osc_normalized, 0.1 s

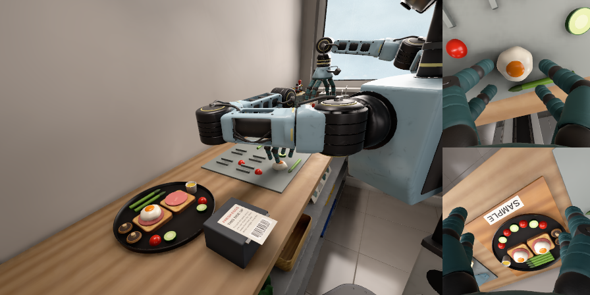R 564 -216 218, 0 0 -100, 0 100 0, 112, tips 19 -66 131, 19 66 131, -19 66 131, -19 -66 131. L 387 133 61, 0 0 -100, 20 -98 0, 52, tips 19 34 131, 19 -34 131, -19 -34 131, -19 34 131. Base. Camera -210 573 418, 87 -30 -39, -35 -93 -8

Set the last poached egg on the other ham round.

[0.000, 0.000, 0.000, 0.000, 0.000, 0.000, -1.00, 0.000, 0.000, 0.000, 0.000, 0.000, 0.000, 0.000, 0.000, 0.000, 0.000, 0.000, 0.000, 0.000, 0.001, -0.017, 0.000, 0.000, 0.000, 0.05, 0.000, 0.006, 0.000, 0.000, -0.007, 0.000, 0.000, 0.000, 0.000, 0.000, 0.010, 0.000, 0.000, 0.000, 0.000]
